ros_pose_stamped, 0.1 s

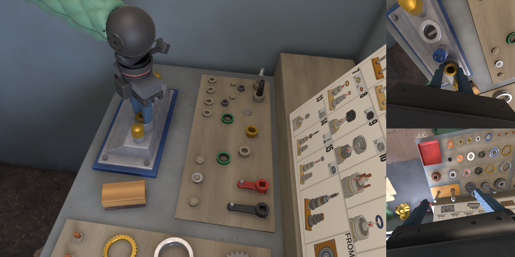R 633 -105 400, 0 0 -100, 0 100 0, 110. L 575 583 98, -1 0 -100, 71 -71 0, 30. Base. Camera 710 112 601, -2 65 -76, 100 6 2
right_pose: {position: {x: 0.6331, y: -0.1050, z: 0.4000}, orientation: {x: 0.000, y: -1.000, z: 0.001, w: 0.001}}
right_gripper: {position: 0.1100}
left_pose: {position: {x: 0.5755, y: 0.5825, z: 0.0982}, orientation: {x: -0.924, y: -0.384, z: 0.003, w: 0.000}}
left_gripper: {position: 0.0302}
base: {forward: 0.0000, left: 0.0000, turn_left: 0.000}

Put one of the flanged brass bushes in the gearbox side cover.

right_pose: {position: {x: 0.6332, y: -0.1052, z: 0.4000}, orientation: {x: 0.000, y: -1.000, z: 0.001, w: 0.001}}
left_pose: {position: {x: 0.5760, y: 0.5823, z: 0.0915}, orientation: {x: -0.923, y: -0.384, z: 0.003, w: 0.000}}
left_gripper: {position: 0.0208}
